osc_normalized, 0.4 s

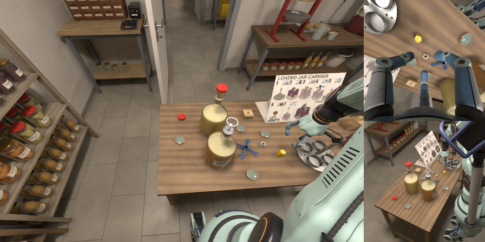R 338 -339 189, -1 1 -100, 0 100 1, 49, tips 0 -33 146, 28 16 147, -28 16 147. Base. Camera 45 205 773, 59 -4 -81, -6 -100 0

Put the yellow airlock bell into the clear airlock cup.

[-0.001, -0.152, -0.462, 0.000, 0.000, 0.000, 0.32, 0.000, 0.000, 0.000, 0.000, 0.000, 0.000, 0.000, 0.000, 0.000, 0.000, 0.000, 0.000]
